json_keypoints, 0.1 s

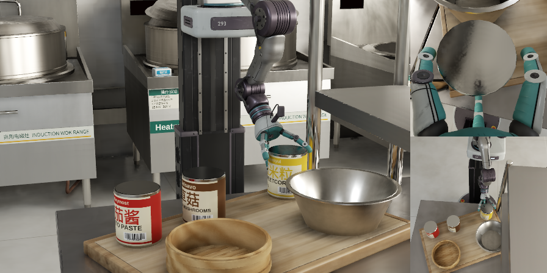R 370 71 114, 69 15 -71, -15 -92 -35, 119, tips 0 -75 120, 64 37 120, -58 33 123. Camera 1892 -513 600, -94 24 -25, 25 97 -1
{"arm": {"points": [287.1, 52.7, 198.8, 380.4, 135.6, 138.2, 359.3, 6.8, 89.5], "thumb": [0.0, -74.7, 120.2], "index": [64.2, 37.1, 120.3], "middle": [-58.0, 33.5, 123.3]}}

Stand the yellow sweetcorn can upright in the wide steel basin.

{"arm": {"points": [290.5, 53.6, 190.5, 382.9, 136.9, 129.1, 362.1, 7.9, 80.8], "thumb": [0.0, -74.6, 120.2], "index": [64.2, 37.2, 120.3], "middle": [-58.2, 33.2, 123.3]}}
